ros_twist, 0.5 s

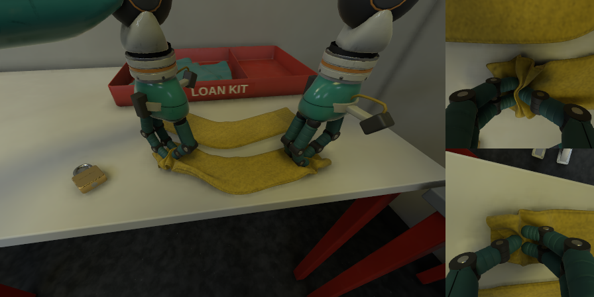R 411 -198 814, 0 2 -100, -25 97 2, 0, tips 0 -6 140, 12 10 143, -12 9 143. L 453 46 814, 2 2 -100, -64 -77 -3, 0, tips 0 7 140, 12 -10 143, -12 -10 143. Base. Head -8 42. Camera 191 -12 1050, 74 -10 -67, -14 -99 0

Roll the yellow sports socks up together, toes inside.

right_twist: {linear: {x: -0.002, y: 0.009, z: 0.000}, angular: {x: 0.02, y: 0.00, z: 0.00}}
right_gripper: {position: 0.000}
right_thumb: {thumb_x: 0.000, thumb_y: 0.011, thumb_z: -0.002}
right_index: {index_x: 0.000, index_y: -0.011, index_z: -0.003}
right_middle: {middle_x: 0.000, middle_y: -0.012, middle_z: -0.003}
left_twist: {linear: {x: -0.005, y: -0.007, z: 0.000}, angular: {x: 0.01, y: 0.00, z: 0.00}}
left_gripper: {position: 0.000}
left_thumb: {thumb_x: 0.000, thumb_y: -0.017, thumb_z: -0.008}
left_index: {index_x: 0.000, index_y: 0.016, index_z: -0.006}
left_middle: {middle_x: 0.000, middle_y: 0.017, middle_z: -0.006}
cmd_vel: {linear: {x: 0.000, y: 0.000}, angular: {z: 0.000}}
head: {pan: 0.00, tilt: 0.00}
